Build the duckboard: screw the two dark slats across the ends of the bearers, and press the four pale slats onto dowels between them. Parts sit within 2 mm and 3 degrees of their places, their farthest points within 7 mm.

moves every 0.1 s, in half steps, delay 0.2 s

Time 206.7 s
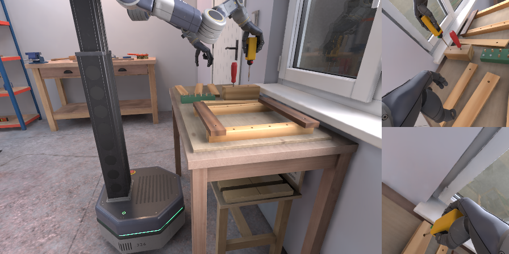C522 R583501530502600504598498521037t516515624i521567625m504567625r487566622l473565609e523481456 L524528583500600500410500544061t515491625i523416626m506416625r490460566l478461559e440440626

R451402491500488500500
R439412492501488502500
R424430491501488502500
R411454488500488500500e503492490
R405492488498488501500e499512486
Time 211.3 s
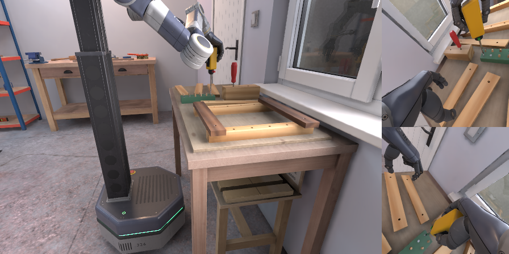C522 R531513526498600504584499555037t514515624i521567625m504567625r487566622l473565609e511502440 L524528583500600500410500544061t515491625i523416626m506416625r490460566l478461559e440440626

R499476498
R499490498
hold
hold
hold
hold
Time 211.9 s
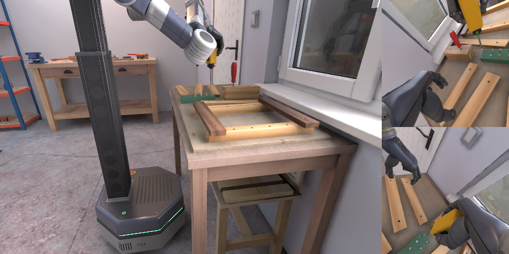C522 R531510526498600504584499555037t515515624i521567625m504567625r487566621l473565609e513500442 L524528583500600500410500544061t515491625i523416626m506416625r490460566l478461559e440440626

hold
R500476496e513482501
R503456490
R515452468
R530460445
R543474425 L499498496
R550488414e483504434
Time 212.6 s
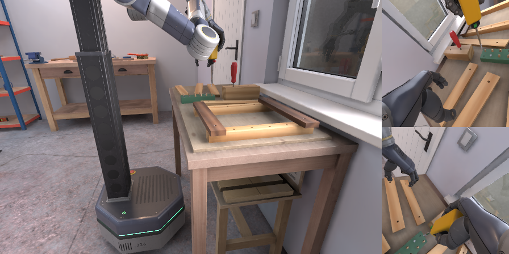C522 R535501519499600504584499555037t515515624i521567625m504567625r487566621l473565609e515496439 L524528583500600500410500544061t515491625i523416626m506416625r490460566l478461559e440440626

R553494410e477506432
R553494410e474506439
R554494412e472506446
R552496413e475502452
R552496413e476500456
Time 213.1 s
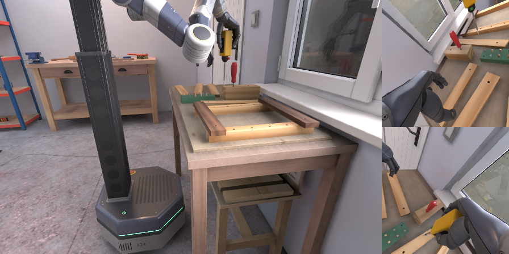C522 R550499495498600504584499555037t515515624i521567625m504567625r487566621l473565609e508498421 L524528583500600500410500544061t515491625i523416626m506416625r490460566l478461559e440440626

R554494412e480496461
R553494410e484492465
R553494410e486490469
R552494413e490486474
R552494413e495484476
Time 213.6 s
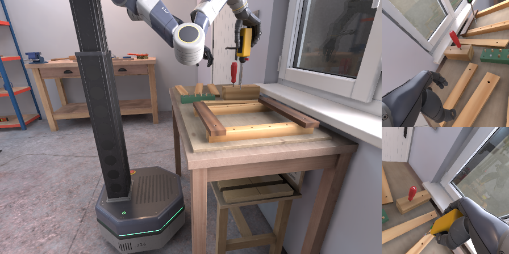C522 R563499473498600504583499555037t515515624i521567625m504567625r487566621l473565609e502497411 L524528583500600500410500544061t515491625i523416626m506416625r490460566l478461559e440440626

R554494412e500480478
R552494413t499520497i500490497e503476480
R552494413
R552494413
R552494415
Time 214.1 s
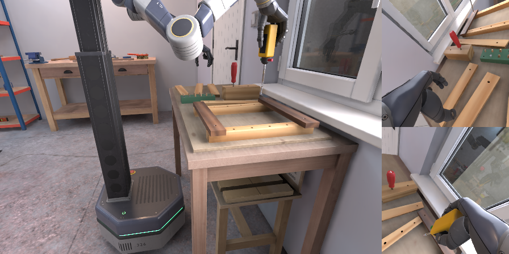C522 R580498446498600504583499555037t515515624i521567625m504567625r488566621l473565609e502491405 L524528583500600500410500544061t515491625i523416626m506416625r490460566l478461559e440440626

R552494415497500499500
R549494418
R546494422
R540498433
R531506447
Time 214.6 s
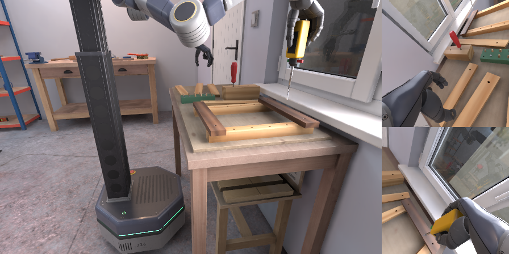C522 R595498422498600504583500555037t515515624i521567625m504567625r488566621l473565609e507481403 L524528583500600500410500544061t515491625i523416626m506416625r490460566l478461559e440440626

R520522464e507482502
R511536479
R503536490
R499526498
R498512501
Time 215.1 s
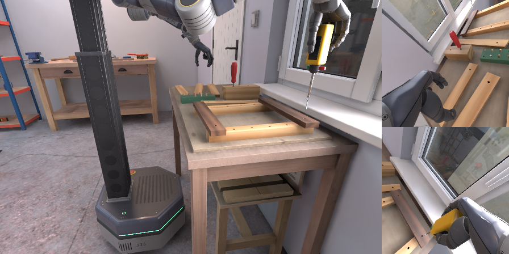C522 R600504413498600504583500555037t515515624i521567625m504567625r488566621l473565609e509478404 L524528583500600500410500544061t515491625i523416626m506416625r490460566l478461559e440440626

hold
R496496501
hold
hold
hold
hold
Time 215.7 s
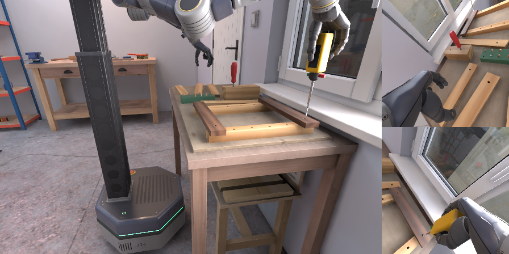C522 R600507412498600504584499555037t515515624i521567625m504567625r488566621l473565609e508479404 L524528583500600500410500544061t515491625i523416626m506416625r490460566l478461559e440440626

R495494504
hold
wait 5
R497500503
R498506505
R497508503
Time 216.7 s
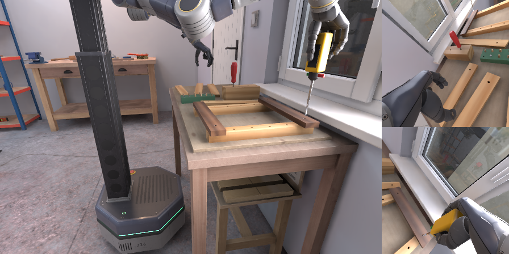C522 R600507413498600504584499555037t515515624i521567625m504567625r488566621l473565609e508479404 L524528583500600500410500544061t515491625i523416626m506416625r490460566l478461559e440440626

R498506501
R497506499
R496508501
R496510501
R496510500
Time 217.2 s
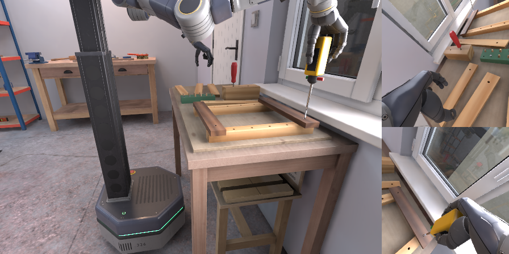C522 R600510413498600504584499555037t515515624i521567625m504567625r488566621l473565609e508481404 L524528583500600500410500544061t515491625i523416626m506416625r490460566l478461559e440440626

R496510500
R496506500
R496502500
R497502499
R498502501
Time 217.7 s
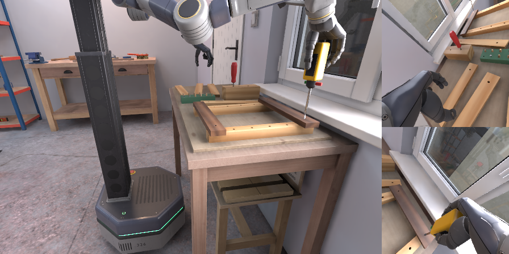C522 R600514413498600504583499555037t515515624i521567625m504567625r488566621l473565609e507483405 L524528583500600500410500544061t515491625i523416626m506416625r490460566l478461559e440440626

R499502503
hold
R498500501
hold
hold
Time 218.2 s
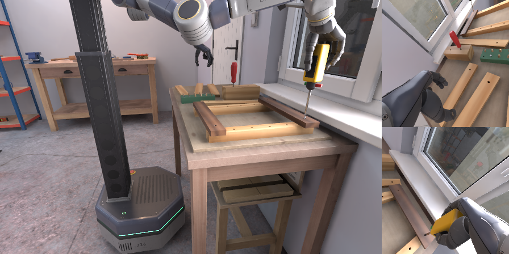C522 R600515413498600504584499555037t515515624i521567625m504567625r488566621l473565609e507483405 L524528583500600500410500544061t515491625i523416626m506416625r490460566l478461559e440440626

hold
hold
hold
hold
hold
